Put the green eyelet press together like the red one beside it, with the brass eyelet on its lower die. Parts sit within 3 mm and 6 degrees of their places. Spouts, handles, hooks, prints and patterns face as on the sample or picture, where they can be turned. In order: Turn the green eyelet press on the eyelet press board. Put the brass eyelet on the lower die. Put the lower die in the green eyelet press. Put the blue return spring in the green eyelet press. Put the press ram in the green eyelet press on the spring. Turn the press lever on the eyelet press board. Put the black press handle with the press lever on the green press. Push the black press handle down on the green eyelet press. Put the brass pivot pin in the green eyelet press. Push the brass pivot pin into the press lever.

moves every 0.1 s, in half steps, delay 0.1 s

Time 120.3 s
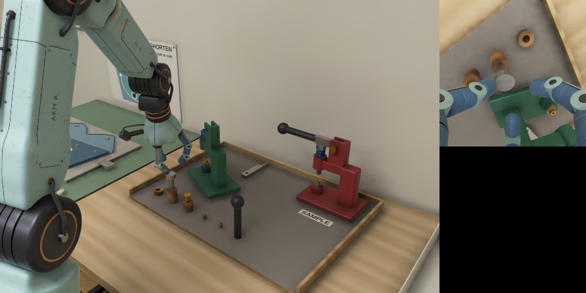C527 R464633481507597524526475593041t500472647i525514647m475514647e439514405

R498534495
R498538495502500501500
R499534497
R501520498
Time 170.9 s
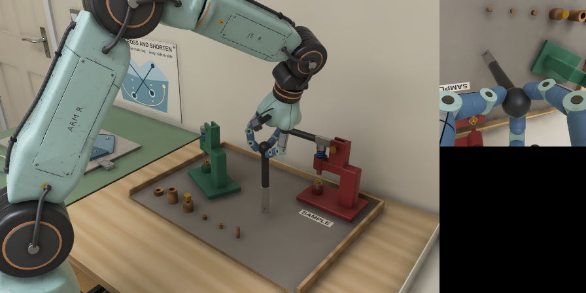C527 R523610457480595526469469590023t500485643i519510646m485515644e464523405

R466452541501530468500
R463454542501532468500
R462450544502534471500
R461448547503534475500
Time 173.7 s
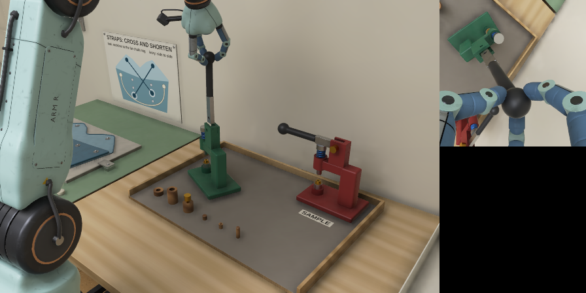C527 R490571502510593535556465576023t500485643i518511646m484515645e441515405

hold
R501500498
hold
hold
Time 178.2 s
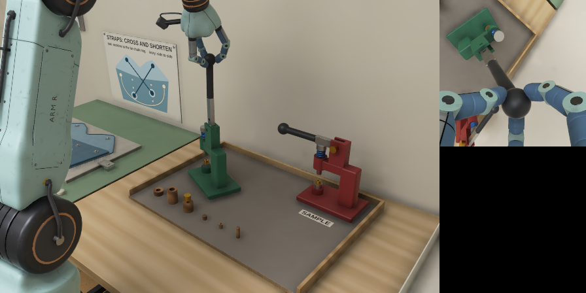C527 R491572502513592536555463575022t500485643i518512646m483515645e441514404

hold
hold
hold
hold
hold
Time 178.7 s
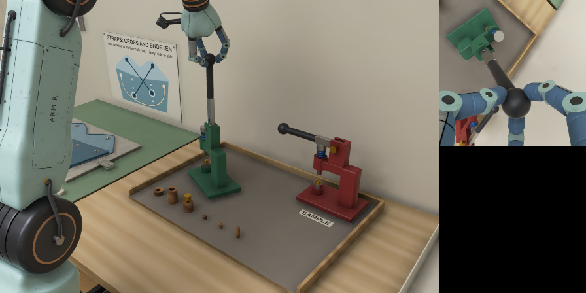C527 R491572502513593536555464575022t500485643i518512646m483514645e441514404

R500502500
R498506499t499532476m541472459
R500498500
hold
hold
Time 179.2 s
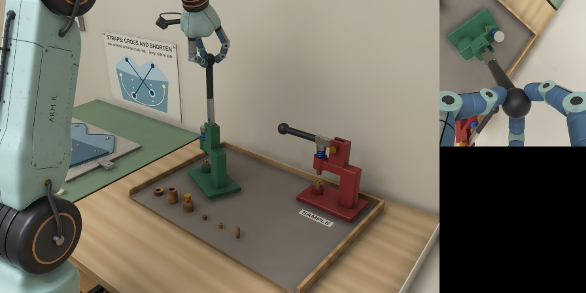C527 R491572502513593536555464575023t500485643i518511646m484515645e441514404

hold
hold
hold
R498492499
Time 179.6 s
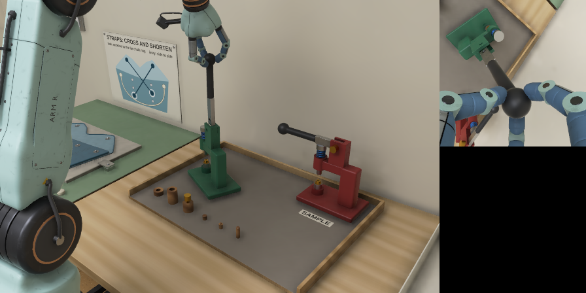C527 R491572502513593536555464575023t500485643i518511646m484515645e441514404

R498482499501500498500
R499480497
R499482497
R500488500
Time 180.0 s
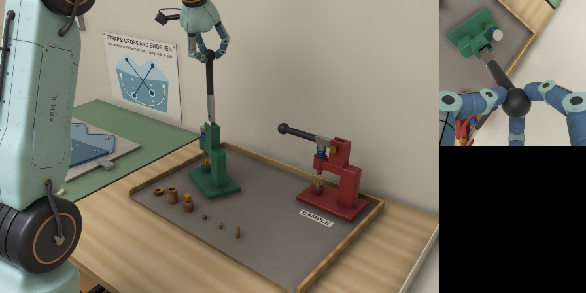C527 R490569502513592536555463575023t500485643i518511646m484515645e440514403

hold
hold
hold
R500506500501500503500
R502514501
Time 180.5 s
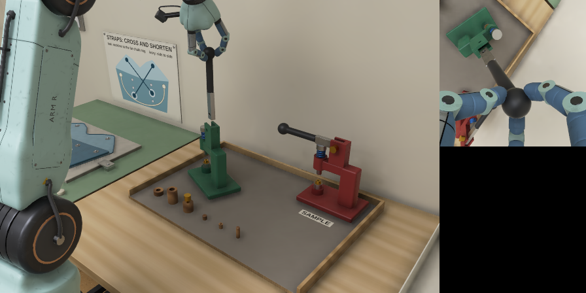C527 R490568502513592536555463575023t500485643i518511646m484515645e441514404

R502516501
R500510500502500501500
R498504499
hold
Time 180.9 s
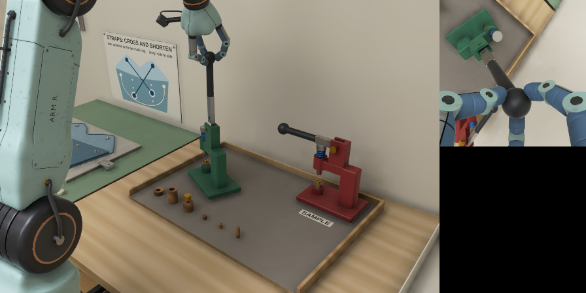C527 R491571502512592537555463575023t500485643i518511646m484515645e441514403

R501500498
hold
R500498500
Rt499532476i457475461m541471458
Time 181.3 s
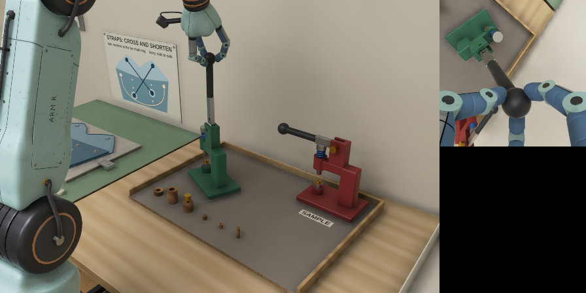C527 R491571502512592537555463575023t500485643i518511646m484515645e441514403

R500502500
R500506500
R500506500
R501506498
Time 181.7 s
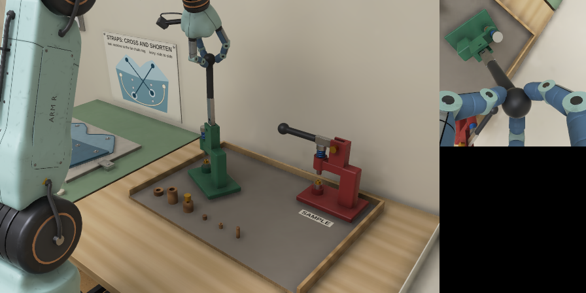C527 R491572502512592537555463575022t500485643i518511646m484515645e441514403

R500498500
hold
hold
hold
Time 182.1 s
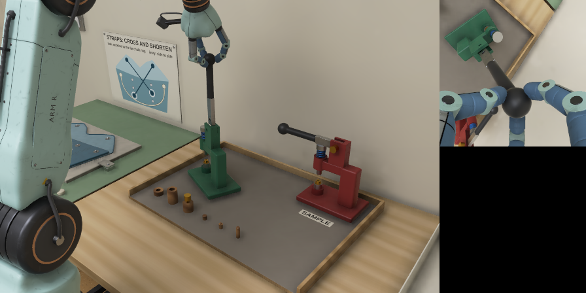C527 R491572502512592537555463575022t500485643i518511646m484515645e441514403

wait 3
R501500498
R501504498
R501508498
R500498500
